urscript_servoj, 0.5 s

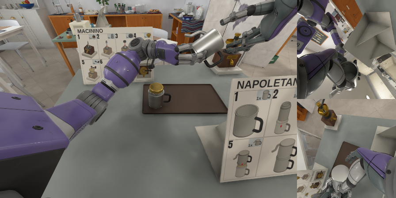R joints 134 8 -68 53 -85 88 -69, 626 88 316, -14 85 -51, 51 -38 -77, 80, tips 15 0 124, 24 94 125, 6 95 125, -10 40 66. L joints 74 36 -11 82 -45 77 24, 589 154 265, 66 -73 17, 75 66 -7, 60, tips 15 -8 125, 24 -83 125, 6 -84 125, -10 -42 56. Torso joints 332. Base. Head 37 43. Camera 178 49 416, 58 44 -69, 60 -80 0
servoj([2.3472, 0.1417, -1.1879, 0.9292, -1.4853, 1.5421, -1.2027]) # right
rq_move(42) # right
set_thumb([0.015, 0.000, 0.124]) # right
set_index([0.024, 0.094, 0.125]) # right
set_middle([0.006, 0.095, 0.125]) # right
set_ring([-0.010, 0.040, 0.066]) # right
servoj([1.2945, 0.6303, -0.1976, 1.4340, -0.7938, 1.3392, 0.4172]) # left
rq_move(95) # left
set_thumb([0.015, -0.008, 0.125]) # left
set_index([0.024, -0.083, 0.125]) # left
set_middle([0.006, -0.084, 0.125]) # left
set_ring([-0.010, -0.042, 0.056]) # left
set_torso([0.332])
set_base([0.000, 0.000, 0.0000])
set_head([0.6455, 0.7576])

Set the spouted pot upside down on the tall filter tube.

servoj([2.3149, 0.0912, -1.1977, 0.9230, -1.4915, 1.5023, -1.1661]) # right
rq_move(99) # right
set_thumb([0.015, 0.012, 0.124]) # right
set_index([0.024, 0.083, 0.125]) # right
set_middle([0.006, 0.085, 0.125]) # right
servoj([1.2946, 0.6302, -0.1976, 1.4346, -0.7935, 1.3383, 0.4171]) # left
rq_move(135) # left
set_thumb([0.017, -0.046, 0.117]) # left
set_index([0.022, -0.064, 0.122]) # left
set_middle([0.005, -0.063, 0.121]) # left
set_base([0.000, 0.000, 0.0001])
